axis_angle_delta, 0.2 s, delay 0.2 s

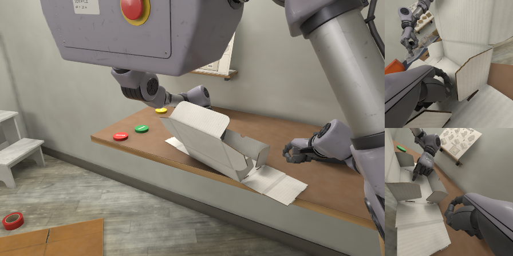R 366 -257 904, 16 9 -98, 86 47 19, 0, tips 33 78 94, 26 110 121, 5 40 64, -11 37 58, -27 36 54. L 462 63 829, -2 -2 -100, 47 88 -3, 0, tips 33 -78 95, 26 -109 122, 5 -40 64, -11 -38 59, -27 -36 54. Base. Camera -383 -290 1350, 81 42 -42, 46 -89 2

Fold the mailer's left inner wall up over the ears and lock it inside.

right position: -6.4 -1.9 -2.1; rotation: 0.36 -0.78 -0.51 11.0; thumb: 0.0 0.1 0.0; index: 0.0 0.0 0.1; ring: 0.0 0.0 0.1; little: 0.0 0.0 0.0
left position: 0.1 0.3 -0.7; rotation: 0.80 -0.58 0.13 2.5; thumb: 0.0 0.0 0.0; index: -0.1 1.7 0.3; middle: 0.0 0.0 0.0; ring: 0.0 0.0 0.0; little: 0.0 0.0 0.0
